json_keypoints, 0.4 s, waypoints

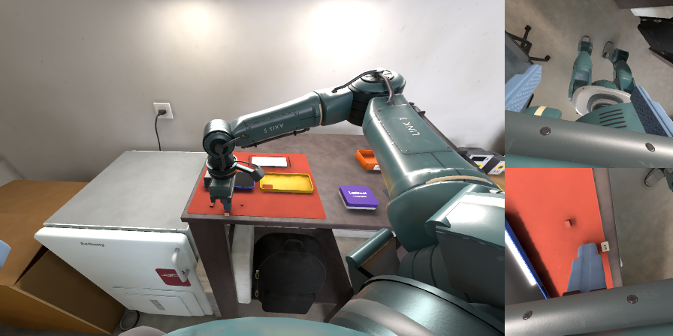R 423 -153 16, 2 -1 -100, -84 54 -2, 0. L 250 144 278, 0 0 -100, 0 -100 0, 110. Base. Head -30 38. Camera 104 -44 399, 68 -40 -61, -51 -86 0
{"right": {"points": [421.1, -151.3, 135.9, 431.8, -158.1, 16.1, 415.0, -147.2, 15.7]}, "left": {"points": [250.1, 143.8, 397.7, 250.1, 78.8, 277.8, 250.1, 208.8, 277.7]}, "base": [0.0, 0.0, 0.000], "head": [-0.530, 0.655]}

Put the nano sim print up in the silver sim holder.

{"right": {"points": [416.0, -146.5, 137.0, 435.4, -151.6, 17.1, 397.3, -142.9, 17.0]}, "base": [-0.2, -0.1, 0.000], "head": [-0.529, 0.655]}
